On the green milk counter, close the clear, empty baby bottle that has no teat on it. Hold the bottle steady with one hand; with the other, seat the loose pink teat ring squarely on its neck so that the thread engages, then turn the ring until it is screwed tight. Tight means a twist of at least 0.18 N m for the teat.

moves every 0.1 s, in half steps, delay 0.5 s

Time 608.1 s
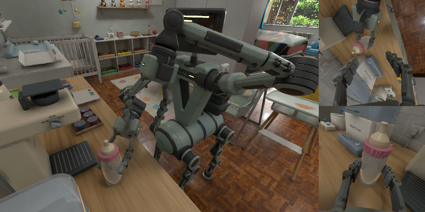C532 R466601325480531407402500521054e452614457 L490564336469590470586540533080e589537345

hold
hold
hold
hold
hold
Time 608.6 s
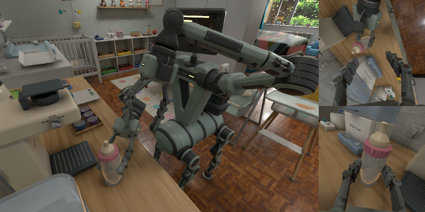C532 R466601325480531407402500521054e453614457 L490564336470591471586539533080e589537345

hold
R501498503
R505494518
R508488535
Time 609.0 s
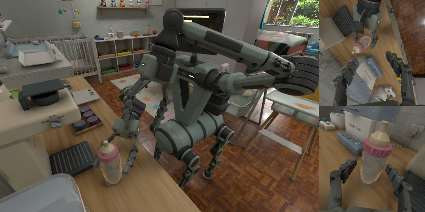C532 R466602325480531407402500521088e453614457 L490564336470591471586539533080e589537345

R511482551
R514476564
R515474569
R515472569
R515470566
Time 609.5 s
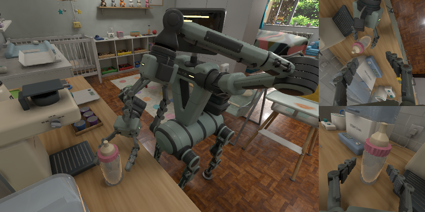C532 R467600329480531407402500521088e451615459 L490564336470591471586539533080e589537345

R514470561e479490527
R511478547
R506484531
R503492514
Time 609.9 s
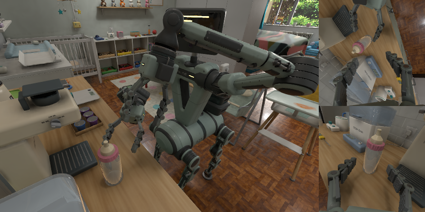C532 R470594344480531407402500521088e447616467 L490564336469591471586539533080e589537345

hold
R500500500
hold
hold
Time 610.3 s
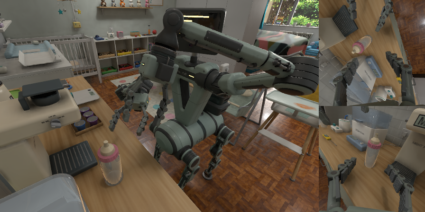C532 R472589355480531407402500521088e443615471 L490564336469591471586539533080e589537345

hold
hold
hold
hold
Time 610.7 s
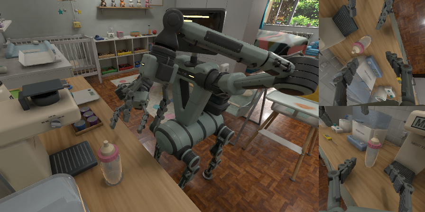C532 R472589355480531407402500521088e443615472 L490564336470591471586539533080e589537345

hold
hold
hold
hold
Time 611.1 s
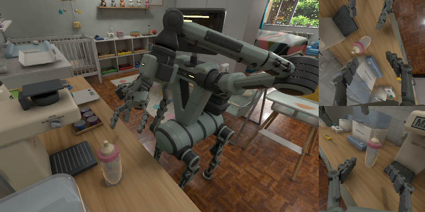C532 R472589355480531407402500521088e443614472 L490564336470591471586539533080e589537345

done
